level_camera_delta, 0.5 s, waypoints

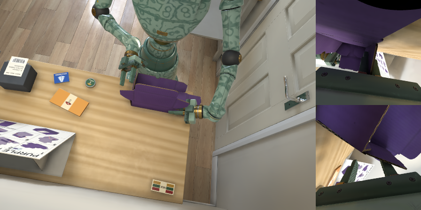R -41 855 465, -11 5 -99, 68 -73 -11, 56. L 181 915 349, -90 41 14, -14 1 -99, 3. Base. Camera 948, 12 92 38, 99 -13 0

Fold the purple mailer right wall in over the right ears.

R532522466510491504501 L500503501497500498498 B500500500
